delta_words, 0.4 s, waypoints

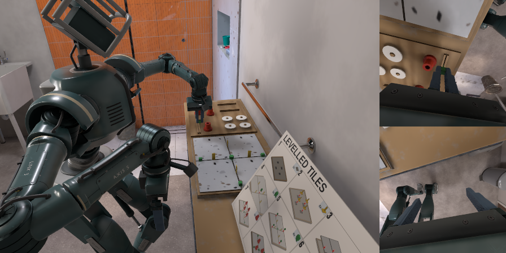R -98 506 520, -1 100 0, 1 0 -100, 110. L 18 556 1131, -1 97 24, -100 0 -6, 11. Base. Camera 635, -2 46 89, 100 5 0

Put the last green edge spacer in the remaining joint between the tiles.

R right 0 L right 96 up 11 near 76 cw 1 close 11 B500500500
